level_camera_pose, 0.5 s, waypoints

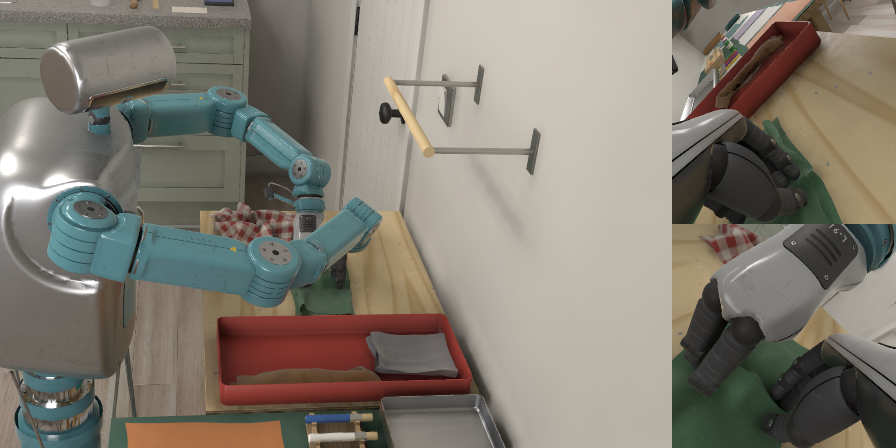R 81 1004 1683, 0 100 1, -10 -1 100, 14, tips 15 31 124, 21 62 126, 4 60 125. L 3 1003 1674, 1 100 -1, -9 1 100, 11, tips 15 -32 125, 21 -58 126, 4 -58 126. Base. Camera 1019, 3 46 89, 100 -8 0
R520751671500600501490499600014t500500500i500500500m500500500 L501751668501600499491501600011t500500500i500500500m500500500 B500500500

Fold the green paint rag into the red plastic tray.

R520752671499600500492500600000t500508500i500489499m500491500 L501752669500600500491500600000t500494500i500512498m500510500 B500501500
